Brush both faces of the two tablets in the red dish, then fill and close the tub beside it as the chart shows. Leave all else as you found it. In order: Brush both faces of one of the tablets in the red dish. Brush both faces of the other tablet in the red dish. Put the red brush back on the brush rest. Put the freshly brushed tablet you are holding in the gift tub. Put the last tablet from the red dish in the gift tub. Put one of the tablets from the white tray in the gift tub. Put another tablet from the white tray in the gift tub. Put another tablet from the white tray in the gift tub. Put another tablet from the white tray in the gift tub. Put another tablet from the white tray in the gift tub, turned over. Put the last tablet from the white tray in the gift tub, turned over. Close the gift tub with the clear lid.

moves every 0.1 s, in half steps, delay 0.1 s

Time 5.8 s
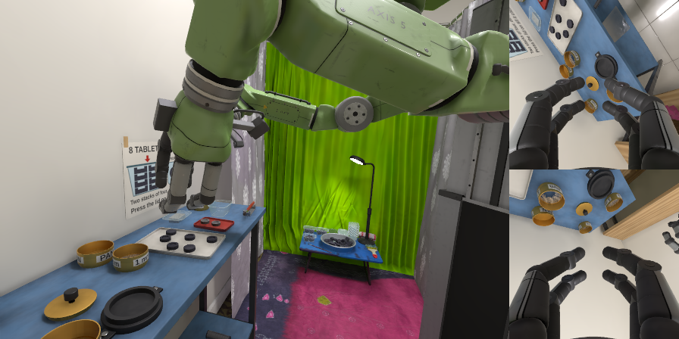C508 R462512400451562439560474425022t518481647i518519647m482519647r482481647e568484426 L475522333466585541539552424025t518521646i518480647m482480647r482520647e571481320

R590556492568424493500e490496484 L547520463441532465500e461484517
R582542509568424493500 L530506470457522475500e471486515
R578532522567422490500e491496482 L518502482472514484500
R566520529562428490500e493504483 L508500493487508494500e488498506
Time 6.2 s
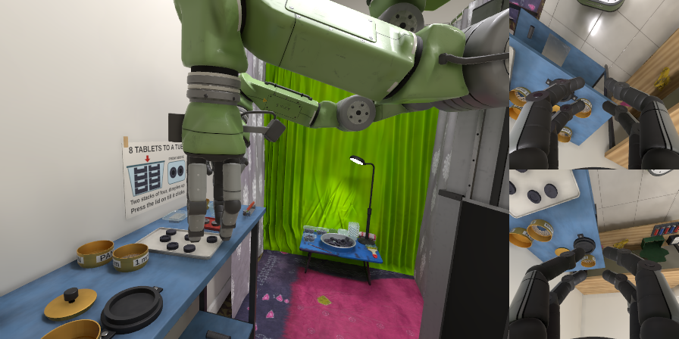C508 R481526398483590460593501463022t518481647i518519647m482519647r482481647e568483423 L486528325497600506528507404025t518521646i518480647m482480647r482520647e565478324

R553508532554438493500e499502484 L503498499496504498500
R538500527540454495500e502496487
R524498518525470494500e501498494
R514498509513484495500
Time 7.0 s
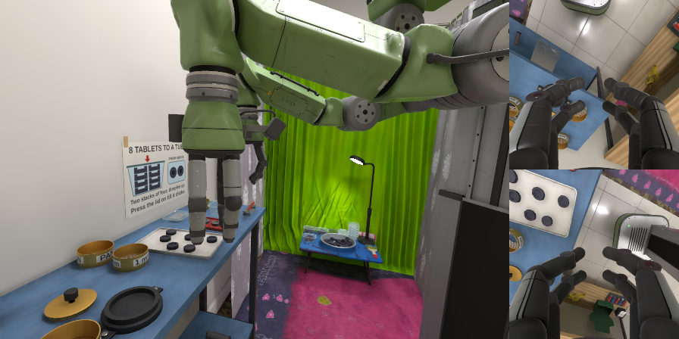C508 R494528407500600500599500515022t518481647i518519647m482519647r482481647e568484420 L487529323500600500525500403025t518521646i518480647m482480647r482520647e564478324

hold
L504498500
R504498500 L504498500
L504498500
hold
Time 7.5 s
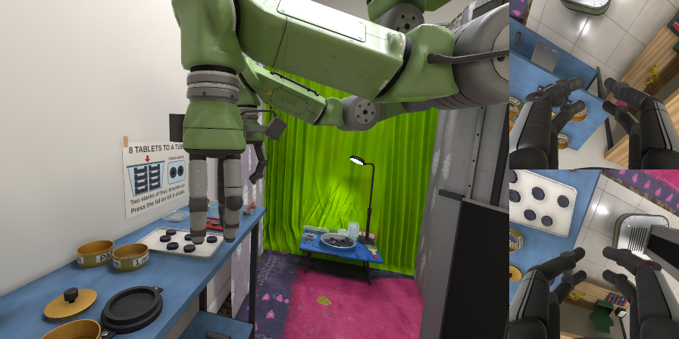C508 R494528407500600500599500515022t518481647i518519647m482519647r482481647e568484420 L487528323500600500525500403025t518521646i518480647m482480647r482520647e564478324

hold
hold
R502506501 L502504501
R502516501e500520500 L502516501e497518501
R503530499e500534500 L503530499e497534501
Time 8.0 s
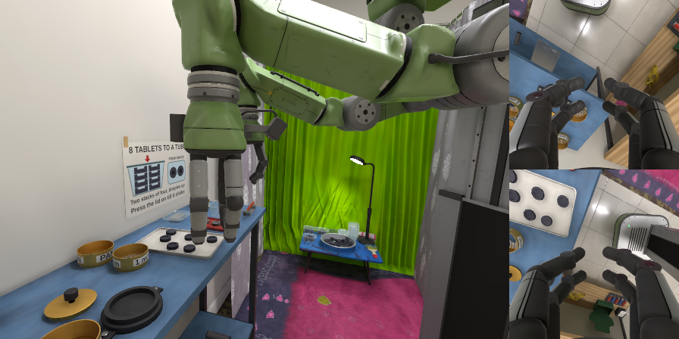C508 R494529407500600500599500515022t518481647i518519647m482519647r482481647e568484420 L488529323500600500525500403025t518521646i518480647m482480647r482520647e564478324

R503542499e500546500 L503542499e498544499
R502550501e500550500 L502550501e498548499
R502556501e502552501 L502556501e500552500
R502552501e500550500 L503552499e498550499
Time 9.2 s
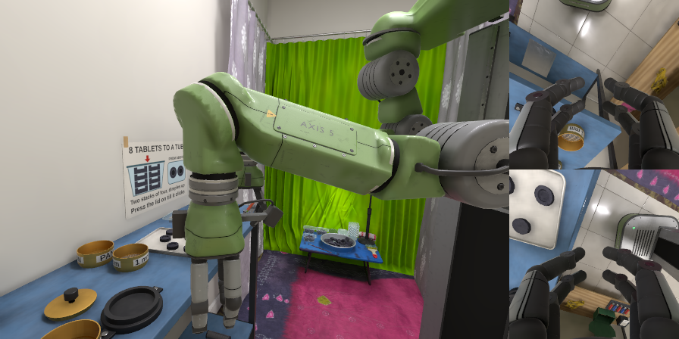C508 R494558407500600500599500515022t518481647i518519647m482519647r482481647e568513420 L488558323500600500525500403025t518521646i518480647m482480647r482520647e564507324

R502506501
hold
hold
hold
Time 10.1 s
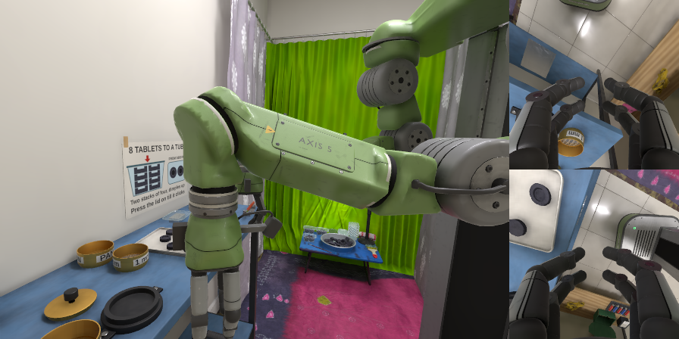C508 R494561408500600500599500515022t518481647i518519647m482519647r482481647e568517421 L487561324500600501524501403025t518521646i518480647m482480647r482520647e564511325

B510464478
B512456472
B513448467
B514443464
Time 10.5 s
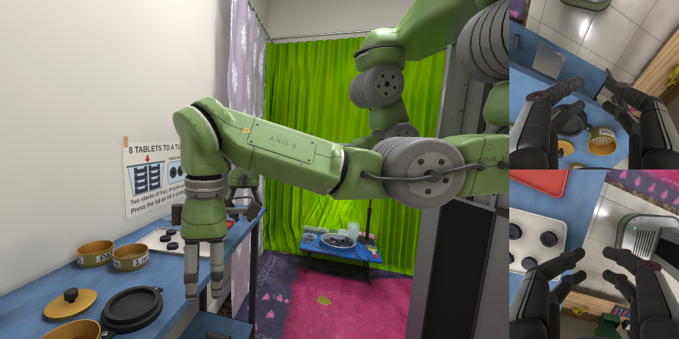C508 R492561430500600500600500508022t518481647i518519647m482519647r482481647e566517438 L479561347500600501518501402025t518521646i518480647m482480647r482520647e555511343

B515440462
B515438461
B515438461
B515439461
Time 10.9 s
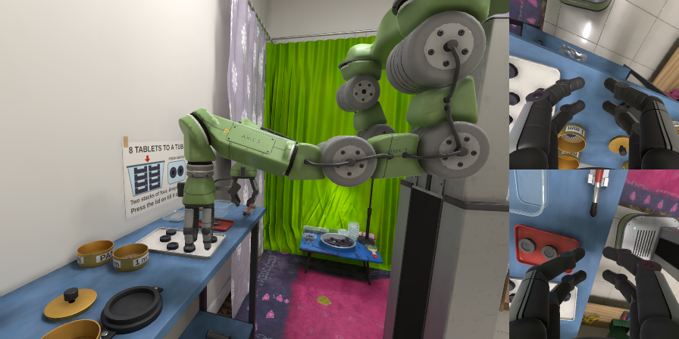C508 R491561469500600500600500497022t518481647i518519647m482519647r482481647e566517468 L469561388500600500507500400025t518521646i518480647m482480647r482520647e544511375

B514442463
B513447467
B512454472
B510461475
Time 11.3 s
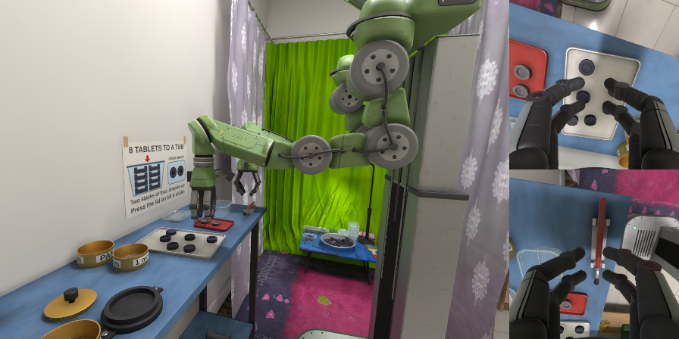C508 R493561506501600500599499486022t518481647i518519647m482519647r482481647e569517497 L463561428500600500496500400025t518521646i518480647m482480647r482520647e537511407

B508469482
B505479487
hold
hold
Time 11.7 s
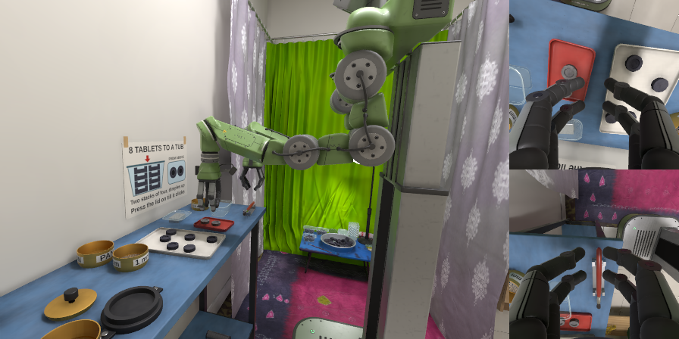C508 R498561527500600500598500480022t518481647i518519647m482519647r482481647e572517514 L463561450500600500490500401025t518521646i518480647m482480647r482520647e535511426

hold
hold
hold
hold
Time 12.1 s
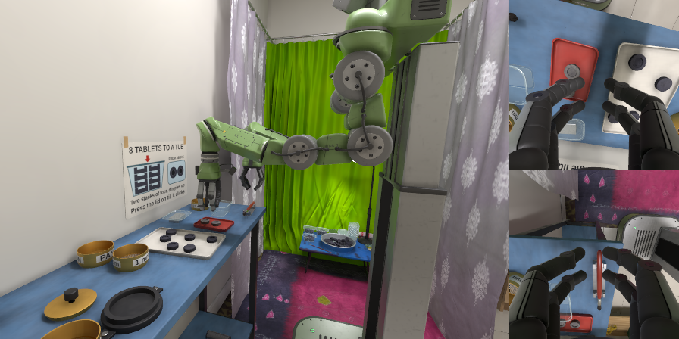C508 R497560526500600500598500480022t518481647i518519647m482519647r482481647e572517514 L462561449500600501490501401025t518521646i518480647m482480647r482520647e535511426

hold
hold
hold
hold
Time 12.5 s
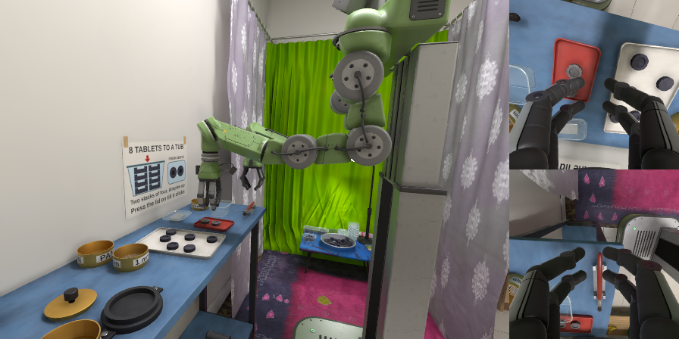C508 R498561527500600500598500480022t518481647i518519647m482519647r482481647e572517514 L462561451500600500490500401025t518521646i518480647m482480647r482520647e534511426

R502504483 L506504512
R499508464 L511510528
R498512439 L517520544
R495514422 L519528553
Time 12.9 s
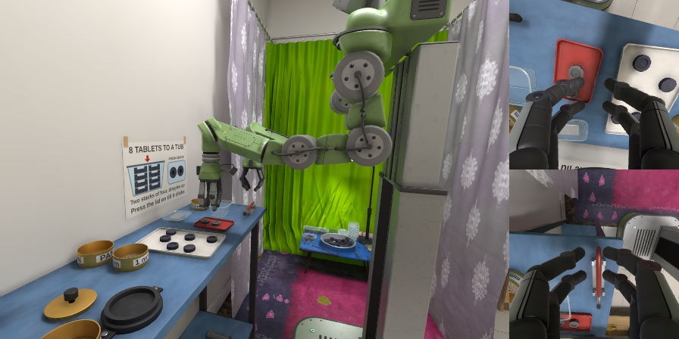C508 R497561523500600500598500480022t518481647i518519647m482519647r482481647e572517513 L463562453500600501490501401025t518521646i518480647m482480647r482520647e535511427

R496512429 L516524545500498500500
R498508453 L512518530
R501504476 L506510514
L504504506
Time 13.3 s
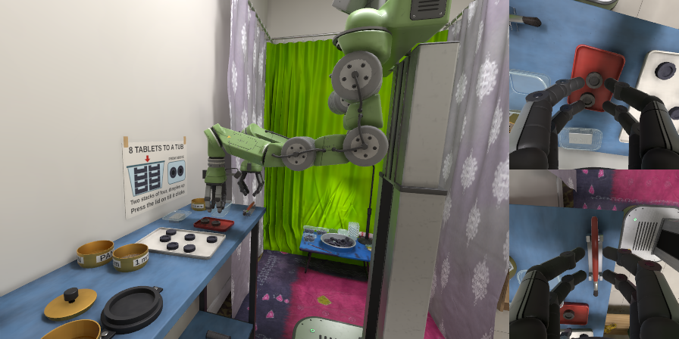C508 R496563508500600501598500480022t518481647i518519647m482519647r482481647e573517510 L466567462500600500491500400025t518521646i518480647m482480647r482520647e535512430

R503502504499498502500
hold
hold
R502502501
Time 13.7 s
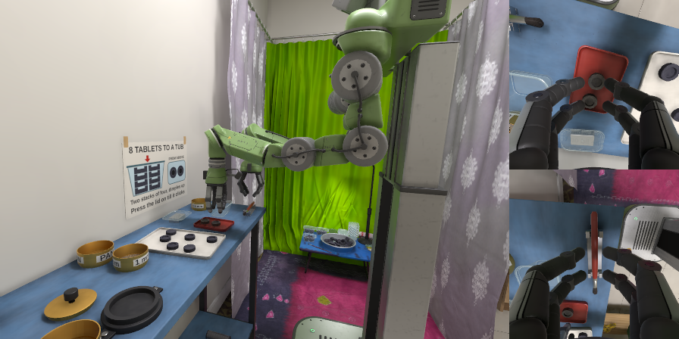C508 R496563507500600500598500481022t518481647i518519647m482519647r482481647e573518510 L466567462500600500491500400025t518521646i518480647m482480647r482520647e535513430

hold
R501504503 L501502503
R502506505 L500504504
hold
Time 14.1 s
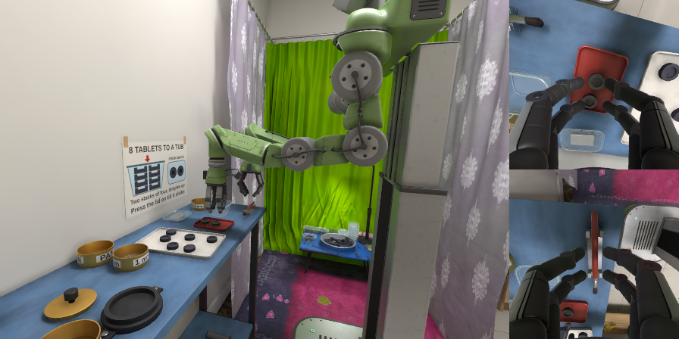C508 R496564507500600500598500481022t518481647i518519647m482519647r482481647e573518510 L466567462500600500491500400025t518521646i518480647m482480647r482520647e535513430

hold
hold
R503514499500502500500 L503510499
R502528496 L502524496
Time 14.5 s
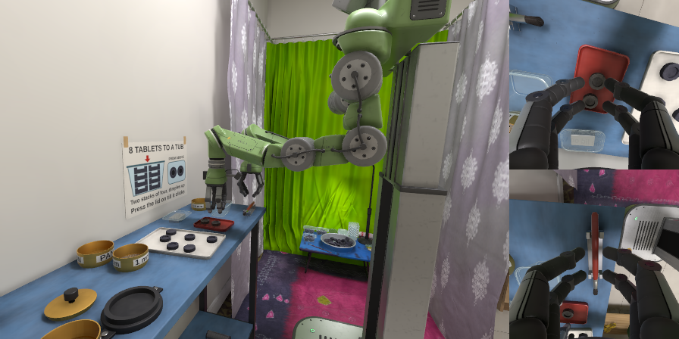C508 R496564508500600500598500480022t518481647i518519647m482519647r482481647e573518510 L466568463500600500491500400025t518521646i518480647m482480647r482520647e535513430

R503542495500502500500 L502538496
R503548493 L500544496499500502500
R503544495500502500500 L499540497
R501536498t500503500i500497500m500497500r500503500 L502532501t500498500i500503500m500503500r500497500
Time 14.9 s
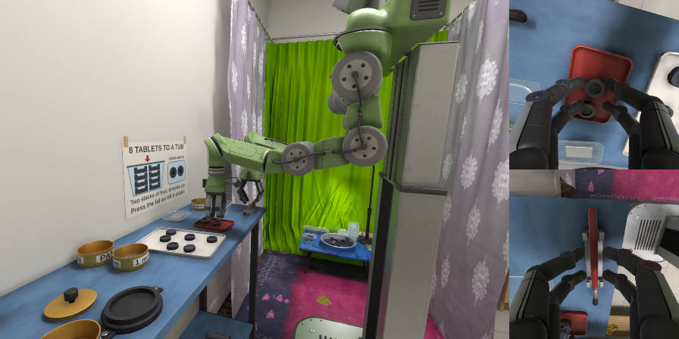C508 R496573506500600500598500479022t518481647i518519647m482519647r482481647e574521509 L466576461500600500491500400025t518521646i518480647m482480647r482520647e535516430

R502524501t500505500i500495500m500495500r500505500 L504520502t500495500i500505500m500505500r500495500
R504516502m500495500r500505500 L504514502i500505500m500505500r500495500
R504508502t500505500i500495500m500495500r500505500 Lt500495500i500505500m500505500r500495500
Rt500505500i500495500m500495500r500505500 Lt500495500i500505500m500505500r500495500
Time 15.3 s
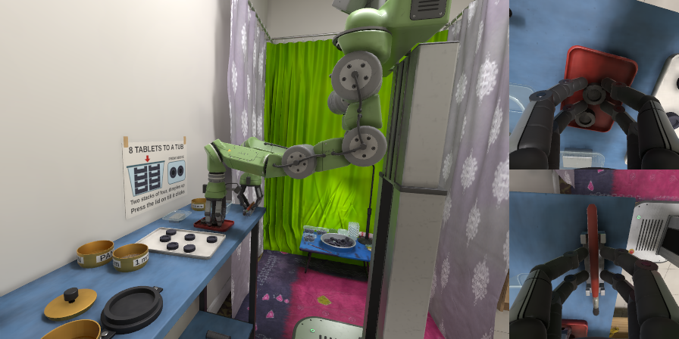C508 R496578505500600500598500479014t518486647i518515647m482515647r482485647e574523509 L466580461500600500491500400016t518516646i518484647m482484647r482516647e536518430

Rt500505500i500495500m500495500r500505500 Lt500497499i500505498m500505498r500495498
Rt500499500i500499500m500498500r500502500 Lt500497498i500507497m500507497r500493497
Rt500503498i500494497m500494497r500505497 Lr500494497
Rt500505497i500492496m500492496r500507496 Li500504498m500504498r500496498
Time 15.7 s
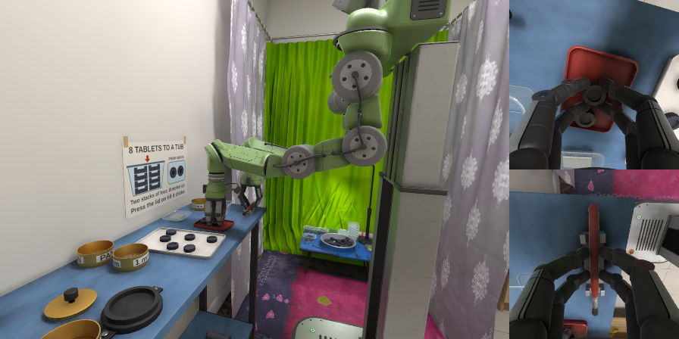C508 R496577505500600500598500479010t518487647i518513647m482513647r482487647e574523509 L466580461500600500491500400011t519514646i518487646m482487646r482513646e536518430

Ri500493497m500493497r500507497 Lt500497499
Ri500494498m500494498 Lm500503499
Li500504499
hold
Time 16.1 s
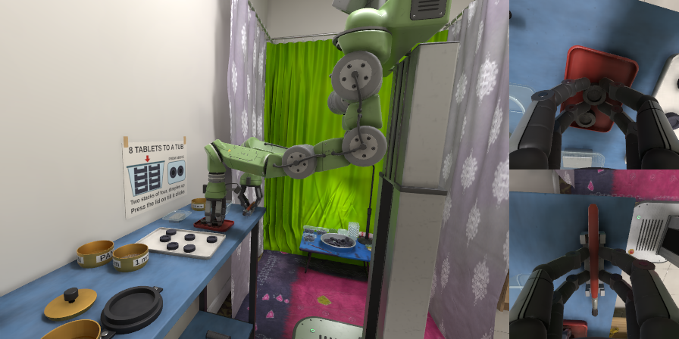C508 R496578506500600500598500479008t518488646i518512646m482512646r482488646e574524509 L466580461500600500491500400011t519514646i518487646m482488646r482513646e536518430

R501500503t500506498i500492497m500492497r500508497 L502500501t500496499i500506498m500505498r500494498
R503490504t500509497i500488495m500488495r500512495 L502488501t500493497i500511496m500509496r500490496
R503474504i500487495m500487495r500513495 L501474503m500510496r500489496
R502458501496506500500 L501456503503502499500
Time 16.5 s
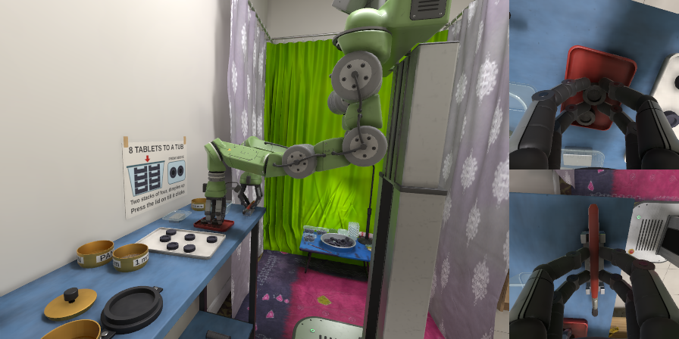C508 R496576506500600500598500479008t518489646i518512646m482512646r482488646e574523509 L466578461499600500491500400009t519513645i518487646m482489645r482512645e536518429

R499452497490512497500 L501446503510502498500i500511496m500507498r500492497
R497460492481524493500 L498446504522504495500i500512495
R495472487473534491500 L495454506533508491500i500511496
R494480486470540492500 L492460507540510490500
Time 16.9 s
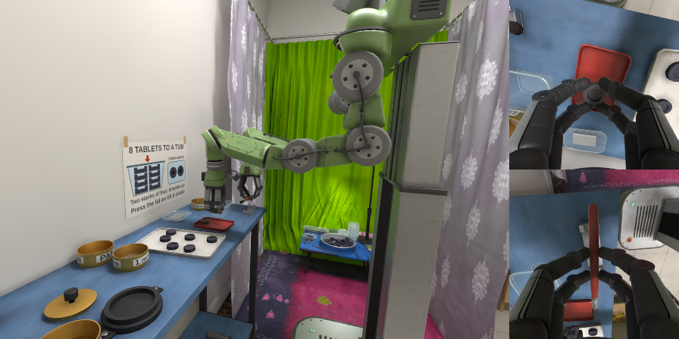C508 R496566504503599490594494466007t518489646i518512646m482512646r482488646e572518510 L465567462502599512488512401009t520513645i518487646m482490645r482510645e536514428

R494482486469540492500e480484506 L494464508545510490500
R495484487469540490500e483496507 L496466509546510491500
R495486487469542490500 L493464510546510491500
R496490485469542492500e496502505 L493464510545510490500
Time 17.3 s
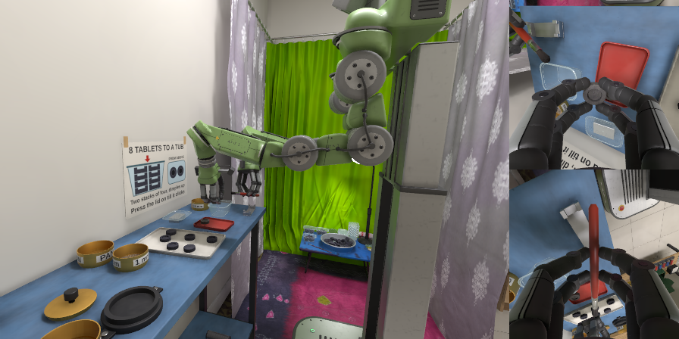C508 R494562499503594467578477442007t518489646i518512646m482512646r482488646e569514512 L464558465510589544483545412009t520513645i518487646m482490645r482510645e533511423

R496496485469540492500e501510503 L496468509543508490500
R496506485469540492500 L497476507535506492500t498493497i501512495m501505498r501494498
R494512484469540492500 L497484505524504496500
R496518485469542492500
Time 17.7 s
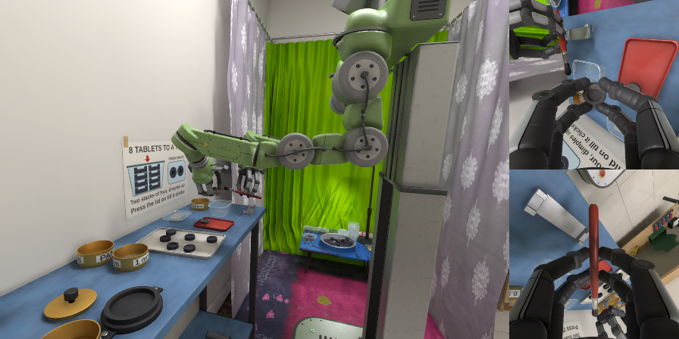C508 R492561495495584446556457429007t518489646i518512646m482512646r482488646e570516514 L462551467518573566481569430009t519513645i518487646m482490645r482510645e529510419

R497522483470540492500 L504498502
R494518475477534493500
R492514465480526495500
R488506452487514498500
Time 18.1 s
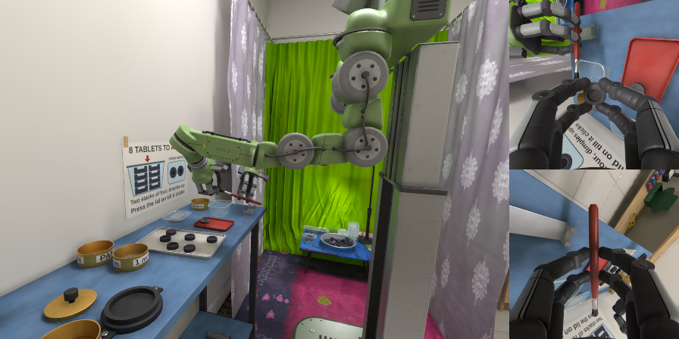C508 R490565489483573433532440427007t518489646i518512646m482512646r482488646e575520514 L462550467519571568481571432009t519513645i518487646m482490645r482511645e528509419

R485500444 L501502503
R488496452
R494496471500500500500
R500500487
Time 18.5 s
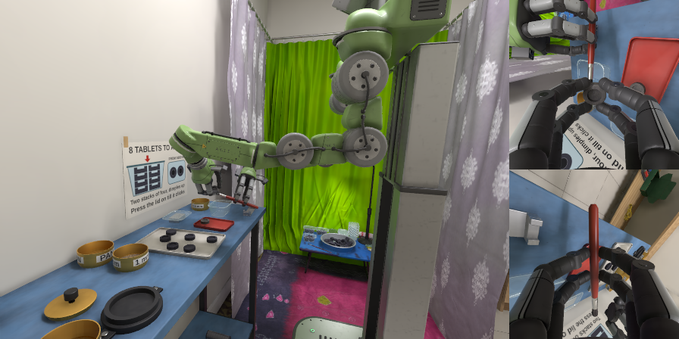C508 R487565478481570432529437428007t518489646i518512646m482512646r482488646e576521512 L462550467519571568482571432009t519513645i518487646m482490645r482511645e528509419

hold
hold
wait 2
Li501512495m501506498r501493497
R502500505 Li501512495m501506498r501493497
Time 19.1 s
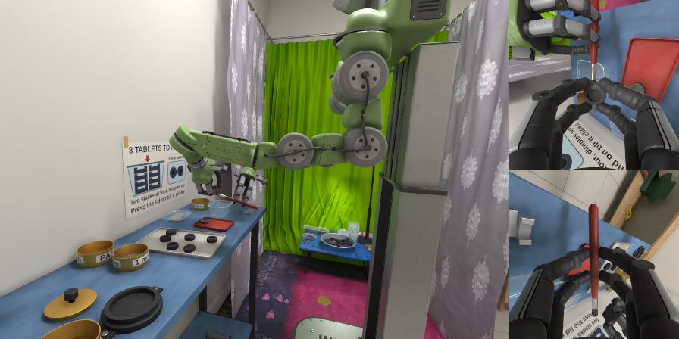C508 R487565477481570432529437428007t518489646i518512646m482512646r482488646e576521512 L462550467519571568482571432009t519513645i518487646m482490645r482511645e528509419

Li501512495m501506498r501493498
Li501512495m501506498r501494498
Li501512495m501506498r501494498
Li501512494m501506497r501493497
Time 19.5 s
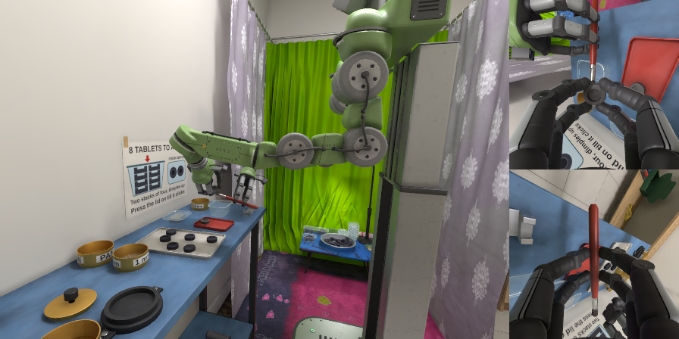C508 R487564477481570432529437428007t518489646i518512646m482512646r482488646e576521512 L462550467519571568482571432009t519513645i518487646m482490645r482511645e528509419

R502500501t500511495i500484493m500485493r500515493 Li501512494m501506497r501493497
R497492492t500516492i500477489m500478489r500522489 Li501512495m501506497r501493497
R494484484i500477488m500477488r500523489 Li501512495m501506498r501494497
R495482482502500501500t500516492i500476488r500523489 Li501512495m501505498r501494497
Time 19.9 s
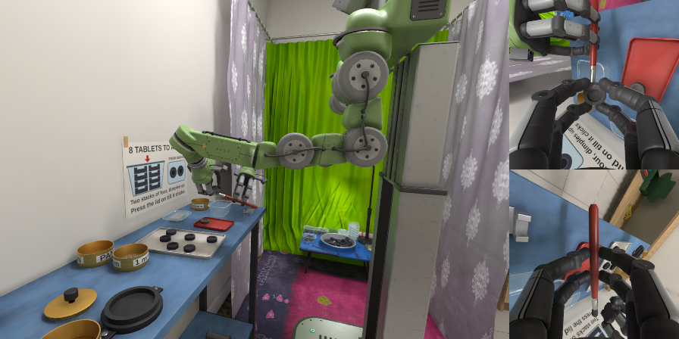C508 R486563476481570432529437428006t518489646i518512646m482511646r482489646e575521512 L462550467519571568482571432009t519513645i518488645m482490645r482510645e528509419

R499484484 Li501512495m501505498r501494497
R510492489 Li501512496m502506498r502494498
R520500492 Li501512495m502506498r502493498
R526502492 Li502512495m502506498r502494498
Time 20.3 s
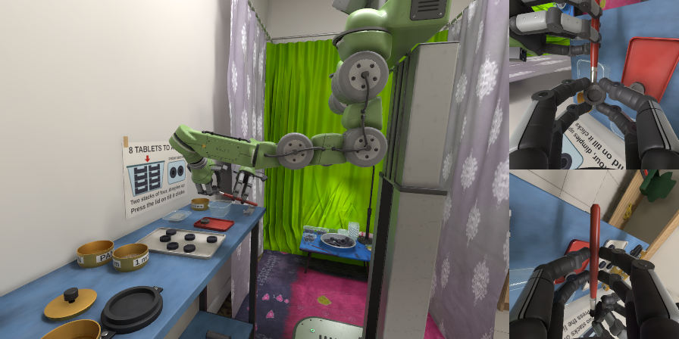C508 R486561472481571432528438427006t519489646i518512646m482510646r482488646e576520511 L462550467519571568481571432009t519513645i518487645m482490645r482511645e528509419

R523502493 Li502512495m502506498r502493498
R506500501 Li502512495m502506498r502493498
R487498509 Li502512495m502506498r502493497
R478496514 Li502512495m502506498r502493497
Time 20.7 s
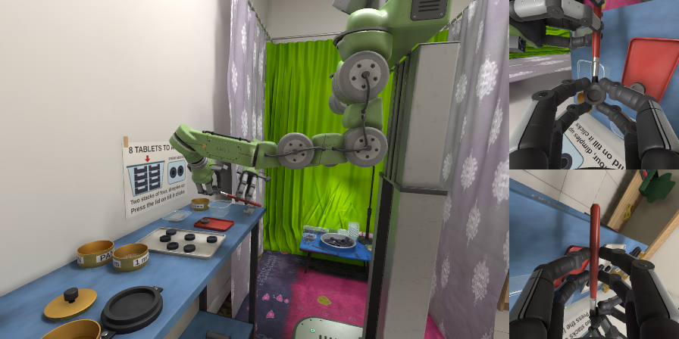C508 R489561472481571432528438427006t519489646i518512646m482510646r482488646e579520511 L462550467519571568481571432009t519513645i518488645m482489645r482511646e528509419

R481496513 Li502512495m502506498r502493497
R499496506 Li502512495m502506498r502494498
R518498500 Li502512495m502506498r502494498
R527500495 Li502512496m502506498r502494498
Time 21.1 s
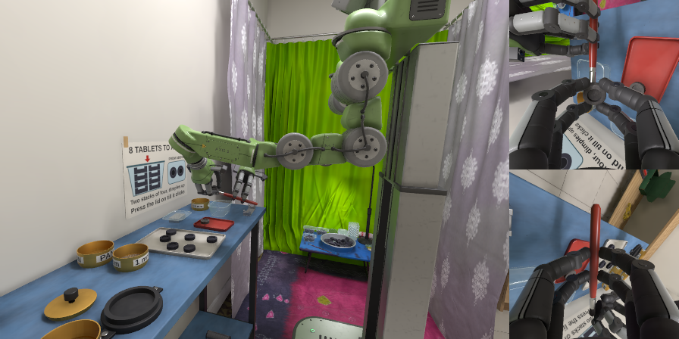C508 R486560473481571432528438427006t519490646i518512646m482510646r482488647e576520511 L462551467519571568482571432009t519513645i518488645m482489645r482511645e528509419

R525500494m500480490r500525487 Li502512496m502506498r502494498
R507504499 Li502512496m502506498r502493498
R486506502 Li502512495m502506498r502493498
R476506504 Li502512495m502506498r502493497
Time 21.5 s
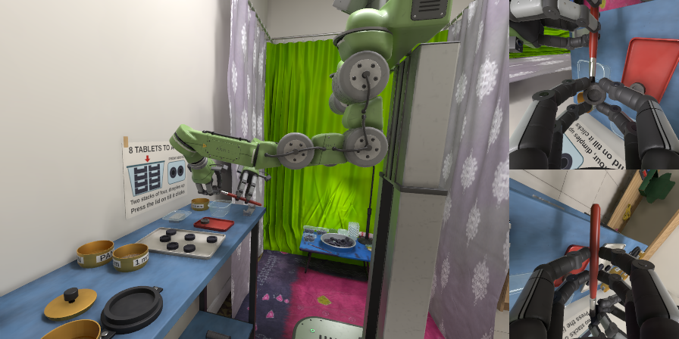C508 R489560472481571432528438427006t519489646i518512646m482510646r482488646e579520511 L462550467519571568481571432009t519513645i518488646m482489646r482511646e528509419

R478504505 Li502512495m502506498r502493497
R497500501 Li502512495m502506497r502493497
R519498498 Li502512495m502506498r502494498
R530498497 Li502512495m502506498r502494498
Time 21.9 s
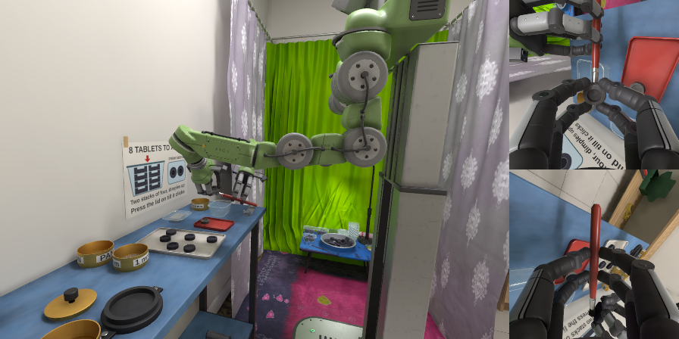C508 R486561472481571432528438427006t519490646i518512646m482510646r482488646e575520511 L462551467519571568482571432009t519513645i518488646m482489645r482511645e528509419

R528498498 Li502512495m502506498r502494498
R523504502 Li502512495m502506498r502494498
R522510506 Li502512495m502506497r502493497
R530516508 Li502512495m502506497r502493497
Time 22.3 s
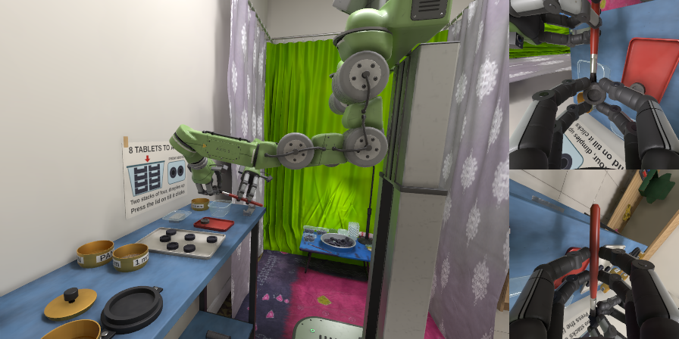C508 R491561472481571432528438427006t519489646i518512646m482510646r482488646e581520510 L462550467519571568482571432009t519513645i518488646m482489646r482511646e528509419

R538518509 Li502512495m502506497r502493497
R534514508 Li502512495m502506498r502494497
R527510504 Li502512495m502506498r502494498
R514506502 Li502512495m502506498r502494498
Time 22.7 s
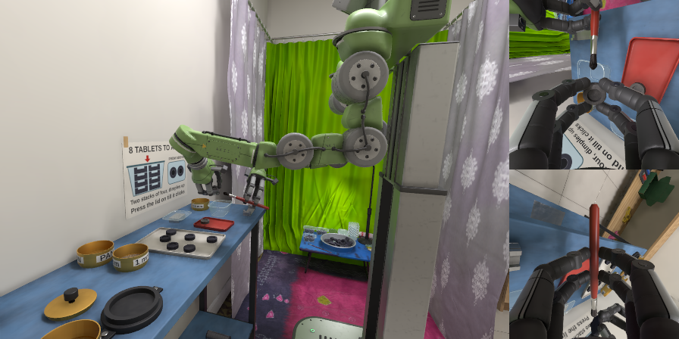C508 R498563473481571432529438427006t519489646i518512646m482511646r482488646e587521510 L462550467519571568482571432009t519513645i518488646m482489645r482511645e528509419

Li502512495m502506498r502494498
Li502512495m502506498r502493497
Li502512495m502506498r502493497
R504500502499502497500 Li502512495m502506498r502493498
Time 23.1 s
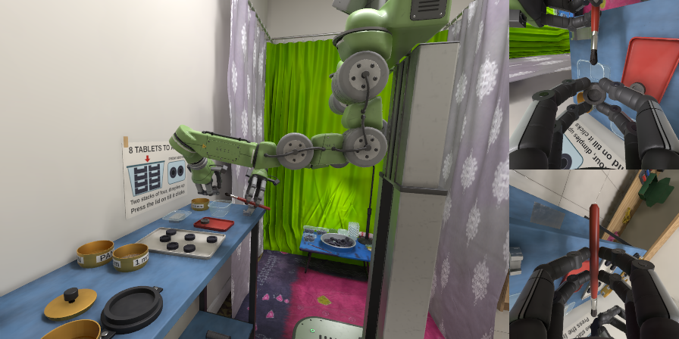C508 R498564473481571432529438427006t519489646i518512646m482511646r482488646e588521510 L462551467519571568482571432009t519513645i518488646m482489646r482511645e528509419

R501492494497506492500 Li502512495m502506498r502494498
R499482484495514487500 Li502512495m502506498r502494498
R494468471493524477500 Li502512495m502506497r502493497
R492458461491532469500 Li502512495m502506497r502493497
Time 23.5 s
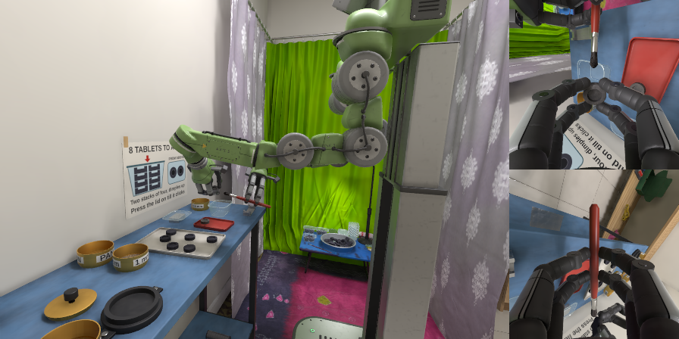C508 R498561470481571432518434427006t519489646i518512646m482511646r482488646e588520510 L462550467519571568482571432009t519513645i518488646m482489646r482511646e528509419

R490450455490536466500 Li502512495m502506497r502493497
R489448453489538463500 Li502512495m502506498r502494498
R489450453489538463500 Li502512495m502506498r502494498
R489450455489538463500 Li502512495m502506498r502494498
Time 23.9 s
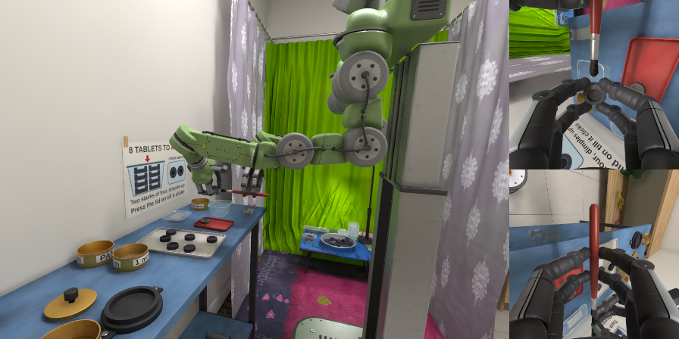C508 R495550459481571432480430432006t519489646i518512646m482511646r482488646e585515509 L462550467519571568482571432009t519513645i518488646m482489645r482511646e528509419

R486454460490536466500 Li502512495m502506498r502493497
R481462471490530471500 Li502512495m502506498r502493497
R468482493493518481500 Li502512495m502506498r502493497
R458496513497508492500 Li502512495m502506498r502494498
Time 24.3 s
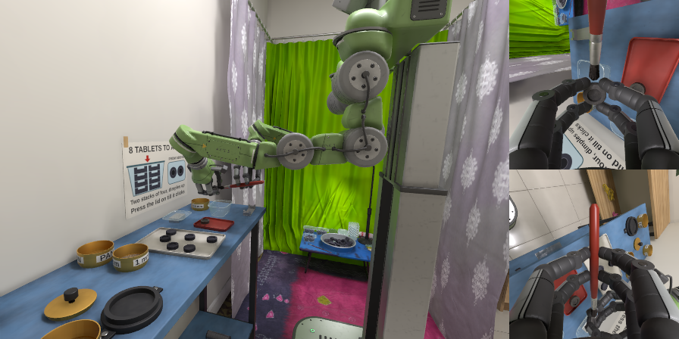C508 R491541451482571432449434445006t519489646i518512646m482511646r482488646e580512508 L462550467519571568481571432009t519513645i518488646m482489646r482511645e528509419

R461506521 Li502512495m502506498r502494498
R471510524 Li502512495m502506498r502494498
R482512518 Li502512495m502506497r502493497
R491508514 Li502512495m502506497r502493497
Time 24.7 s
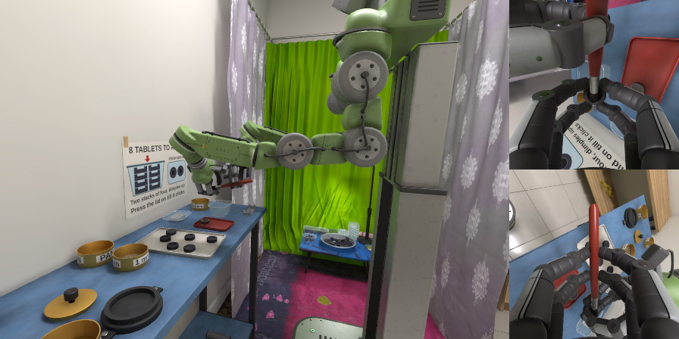C508 R482542455482571432446435447006t519489646i518512646m482511646r482489646e572511508 L462551467519571568482571432009t519513645i518488646m482489646r482511646e528509419

R504506506 Li502512495m502506497r502493497
R516504499 Li502512495m502506498r502493497
R520504496500502500500m500477489r500522489 Li502512495m502506498r502494498
R519504498 Li502512495m502506498r502494498
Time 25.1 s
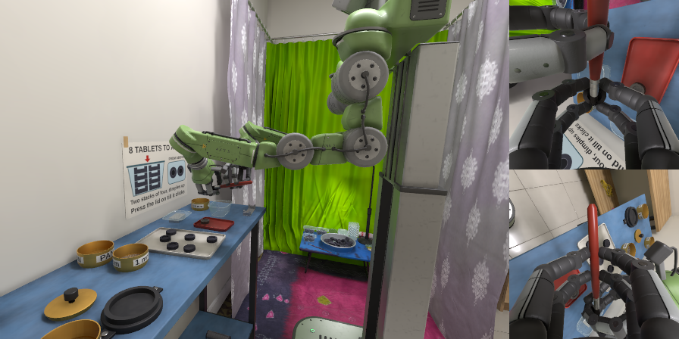C508 R483543455482571432447435447006t518489646i518512646m482512646r482490646e571511508 L462551467519571568482571432009t519513645i518488646m482489646r482511646e528510419

R507502503 Li502512495m502506498r502494498
R495500506 Li502512495m502506498r502493497
R487500509 Li502512495m502506498r502493497
R489500510 Li502512495m503506498r502493497
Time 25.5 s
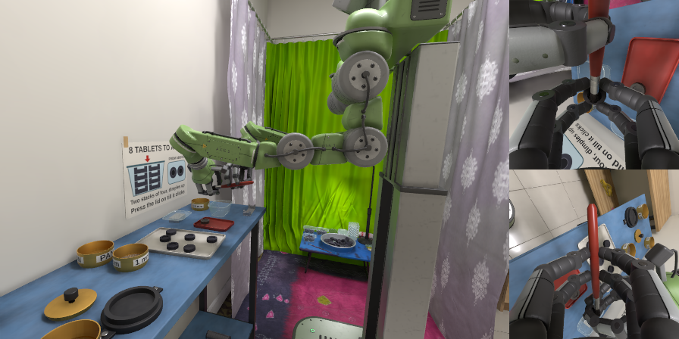C508 R483543455481571432446434447006t518489646i518512646m482512646r482490646e573511508 L462550467519571568481571432009t519513645i518488646m482489646r482511646e528510419

R499500506 Li502512495m503506497r503493497
R513500502 Li502512495m503506497r503493497
R521500499 Li502512495m503506497r503494497
R521500499 Li502512495m503506498r503494498
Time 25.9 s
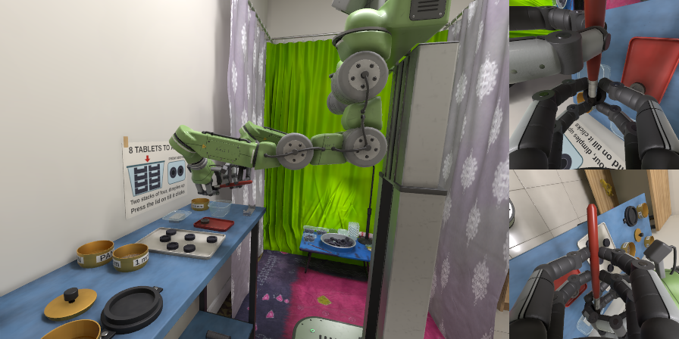C508 R483543456481571432446434447006t518489646i518512646m482512646r482490646e572511508 L462551467519571568482571432009t519513645i518488646m482489646r482511646e528510419

R507500503 Li503512495m503506498r503494498
R493500505 Li503512495m503505498r503494498
R485502508 Li503512495m503506498r503493497
R488502507 Li503512495m503506498r503493497
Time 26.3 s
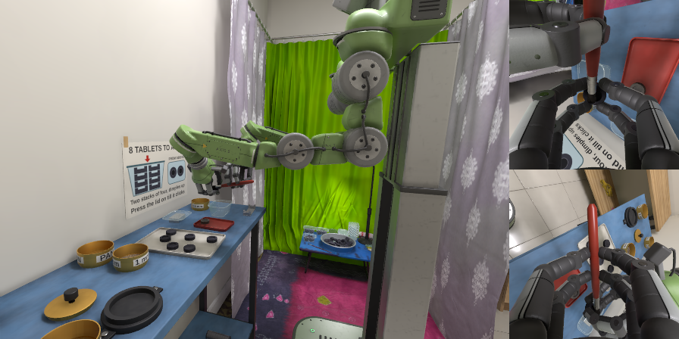C508 R483542456481571432446434447006t518489646i518512646m482512646r482490646e572511508 L462550467519571568481571432009t519513645i518488646m482489646r482511646e528510419

R501502503 Li503512495m503506498r503493497
R514504498 Li503512495m503506498r503493498
R520504494 Li503512495m503506498r503494498
R518504495 Li503512495m503506498r503494498
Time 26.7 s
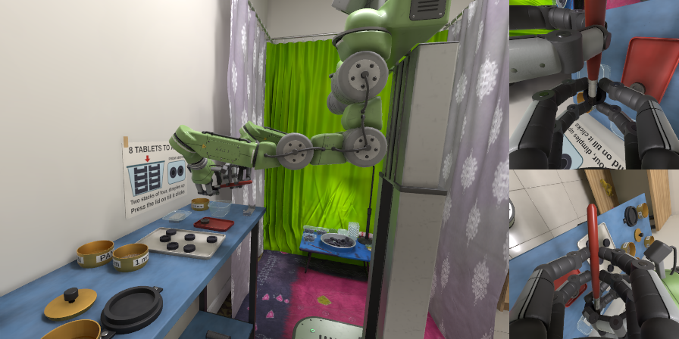C508 R483543455481571432446435447006t518489646i518512646m482512646r482490646e572511508 L462551467519571568482571432009t519513645i518488646m482489646r482511646e528509419

R506504501 Li503512495m503506497r503493497
R492502507 Li503512495m503506497r503493497
R487500509 Li503512495m503506497r503493497
R489500510 Li503512495m503506498r503493497
